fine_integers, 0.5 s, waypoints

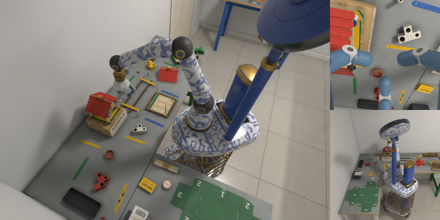R 451 -219 270, 0 1 -100, -51 86 0, 36, tips 0 -26 133, 22 13 133, -22 13 133. Base. Camera 480 580 1183, -20 -56 -80, -95 30 3
45065,-21871,26989,-8256,30277,90,3552,0,-2574,13280,2226,1285,13282,-2233,1300,13281,0,0,0

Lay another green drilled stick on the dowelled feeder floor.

45064,-21892,26954,-8200,30287,95,3569,0,-2567,13280,2211,1311,13285,-2186,1311,13282,3604,-2377,2703
